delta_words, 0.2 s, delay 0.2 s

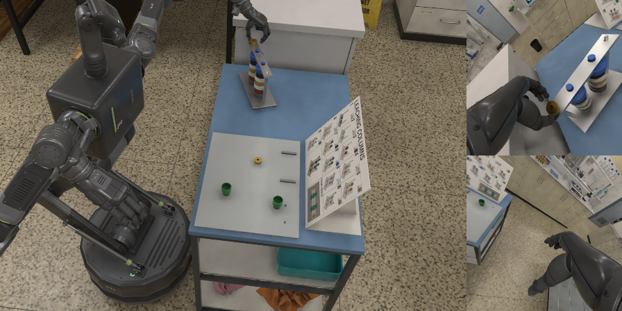R -240 856 563, 0 100 0, 95 0 -32, 96, tips 15 -12 123, 21 106 124, 4 106 125, -13 107 122, -28 104 102. L 139 1085 1607, 0 100 0, -99 0 15, 37, tips 15 -19 125, 24 -71 125, 6 -71 125, -10 -40 66, -21 -39 59. Base. Camera 1283, 3 76 65, 100 -3 0

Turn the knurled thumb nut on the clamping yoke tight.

R right 2 away 1 tipaway 0 L right 32 down 1 near 13 tipaway 0 close 5t501495499i500501500r500500499l500500500 B500500500
